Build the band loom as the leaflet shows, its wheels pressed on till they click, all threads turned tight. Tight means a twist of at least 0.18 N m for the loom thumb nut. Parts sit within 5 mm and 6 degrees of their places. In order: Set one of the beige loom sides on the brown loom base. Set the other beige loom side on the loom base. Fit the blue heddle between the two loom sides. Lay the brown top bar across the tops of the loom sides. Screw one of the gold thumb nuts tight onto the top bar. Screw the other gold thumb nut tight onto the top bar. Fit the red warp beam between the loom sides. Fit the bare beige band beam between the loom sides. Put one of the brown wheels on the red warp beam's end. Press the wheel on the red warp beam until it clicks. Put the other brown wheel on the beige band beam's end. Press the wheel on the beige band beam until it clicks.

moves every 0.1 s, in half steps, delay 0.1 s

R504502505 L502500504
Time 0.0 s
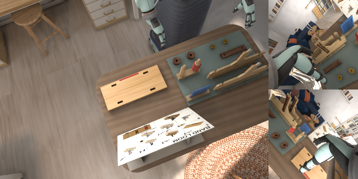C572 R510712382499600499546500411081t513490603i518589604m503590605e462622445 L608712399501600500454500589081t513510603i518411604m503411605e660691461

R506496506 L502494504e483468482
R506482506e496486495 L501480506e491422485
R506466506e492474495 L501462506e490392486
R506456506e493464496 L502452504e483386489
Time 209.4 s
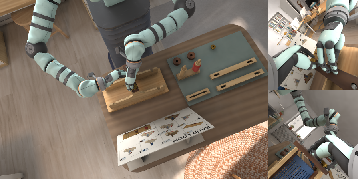C572 R471722339568569525564428525000t511541602i518542605m503544607e373690363 L477720327499600500518500598007t513467605i513432606m505463562e539685398

Lt502483492i502520497m500500498
Lt505470481i504535488m500500497
Lt506465473i506542480
Lt504473479i505535480m500500497
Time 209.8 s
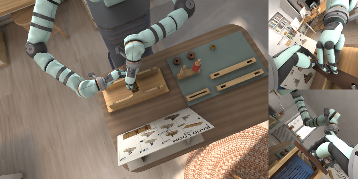C572 R471722339568569525564427525000t511541602i518542605m503544607e373690363 L477720327499600500519501598000t515453599i514444604m505463561e539685398

L505496503t504475481m500500497
Lt498515507i499496502m500500503
L502496504t497514507i499499502
hold
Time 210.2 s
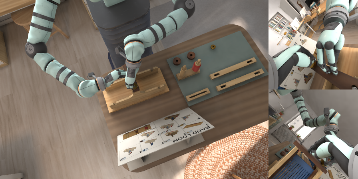C572 R471722339568569525564427525000t511541602i518542605m503544607e373690363 L477720327499600500518500598000t516450598i514446604m505463558e539685398

Lt499502501i500505499
Lt502480489i503522491m500500498
Lt506464475i507537479m500500497
Lt506464471i508536475
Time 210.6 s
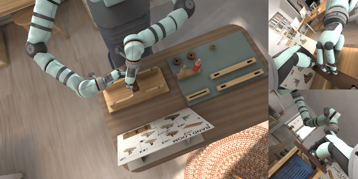C572 R471722339568569525564427525000t511541602i518542605m503544607e373690363 L477720327499600500518501598000t514458603i514449604m505463562e539685398

Lt506467473i508535476m500500497
L502498501t498510504i500498501m500500503
Li500501501
R501498503
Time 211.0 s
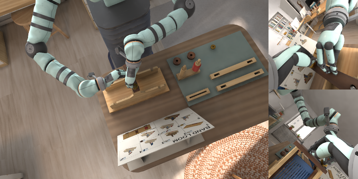C572 R471722339568569525564428525000t511541602i518542605m503544607e373690363 L477720327499600500518501598000t518453601i513450604m505463559e539685398

Li500503500
L502496504i500504500
hold
Li500504501
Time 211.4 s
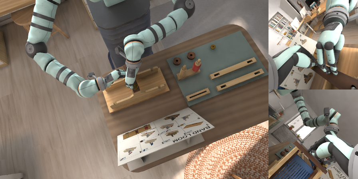C572 R471722339568569525564428525000t511541602i518542605m503544607e373690363 L477720327499600500518500598000t513463605i513451605m505463563e539685398

Lt500507500i500499500
Lt500512500i500494500
Lt500517499i500486498
Lt500519500i500478498
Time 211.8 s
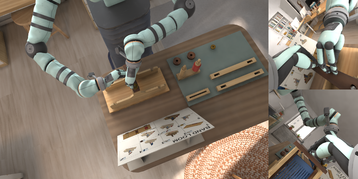C572 R471722339568569525564428525000t511541602i518541605m503544607e373690363 L477720327499600500518500598000t513468605i513452606m505463563e539685398

Lt500517499i500476497
Lt500511500i500484499
Li500497501
Li499504502
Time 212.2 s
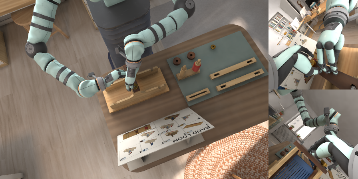C572 R471722339568569525564428525000t511541602i518541605m503544607e373690363 L477720327499600500518500598029t513487604i513428603m505463563e539685398

hold
hold
hold
hold
hold
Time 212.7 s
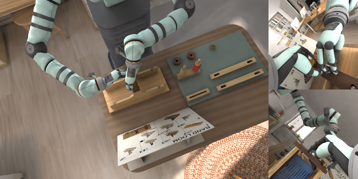C572 R471722339568569525564428525000t511541602i518541605m503544607e373690363 L477720327499600500518500598030t513490605i512432605m505463563e539685398

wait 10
L501498503500514500500
L501496503500526500500
L501496503499530502500
L502496501499530502500
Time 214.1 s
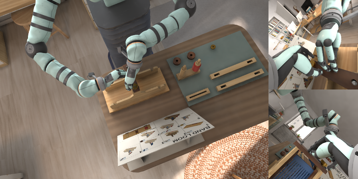C572 R471722339568569525564428525000t511541602i518541605m503544607e373690363 L477720327499600500531500595030t513490605i512432605m505463563e540685398

L503498502500530500500
L502498504500530500500
L501498503500530500500
L501496503500530500500
